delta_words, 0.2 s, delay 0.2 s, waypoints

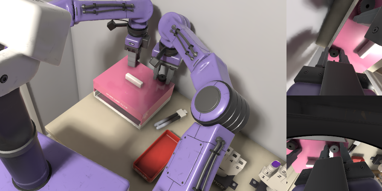R 138 643 648, 0 100 0, 92 0 -39, 37. L 36 644 728, 0 100 0, -32 0 -95, 37. Base. Camera 749, 8 75 65, 99 -11 0

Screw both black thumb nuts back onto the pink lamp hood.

R up 1 ccw 64 L right 1 ccw 63 B500500500
